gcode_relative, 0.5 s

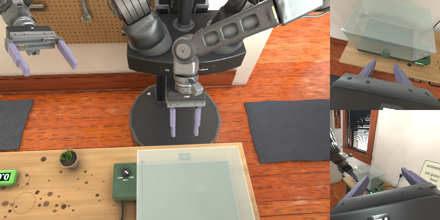R 348 -395 331, 83 56 -7, 53 -73 42, 110. L 443 -40 120, 53 0 -85, 0 -100 0, 60. Camera 791 -137 804, -53 5 -85, 6 100 2

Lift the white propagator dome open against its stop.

T2 G91 G1 X37.6 Y0.1 Z-49.3 A-0.1 B-0.3 C0.5 S60.0
